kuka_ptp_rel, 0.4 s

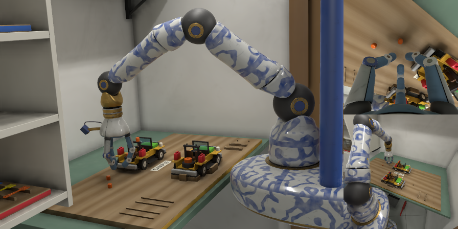R joints -29 43 -21 84 17 57 95, 571 144 67, -1 0 -100, -1 -100 0, 25, tips 0 -20 147, 18 10 147, -18 10 147. Torso joints 486. Base. Camera -203 1212 471, 46 -86 -20, -89 -46 -6

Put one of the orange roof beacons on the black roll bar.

PTP_REL {A1 0.95, A2 4.85, A3 0.70, A4 -7.58, A5 0.59, A6 3.03, A7 1.02}
GRIP(24.4)
